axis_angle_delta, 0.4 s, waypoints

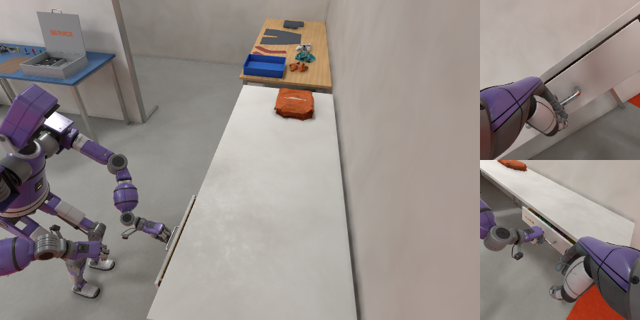R 480 -249 899, -14 23 -96, 92 40 -4, 30, tips 15 24 124, 21 69 125, 4 69 125, -13 70 122. L 661 -24 705, 53 0 -85, -85 0 -53, 0, tips 16 -38 123, 21 -50 125, 4 -41 121, -12 -46 120. Base. Camera 1156 -747 1956, -13 74 -66, 98 19 2

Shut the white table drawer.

right position: 0.1 0.0 -0.1; rotation: -0.05 1.00 0.02 0.1; gripper: 3.0; thumb: 0.0 -0.1 0.1; index: 0.0 0.0 0.0; middle: 0.0 0.1 0.0; ring: 0.0 0.0 0.0
left position: 1.7 0.4 -0.1; rotation: 0.06 0.99 -0.11 0.3; thumb: 0.1 -0.2 -0.1; index: 0.0 0.2 -0.1; middle: -0.2 -0.9 0.4; ring: -0.1 -0.5 0.2
base: 0.0 0.0 0.0
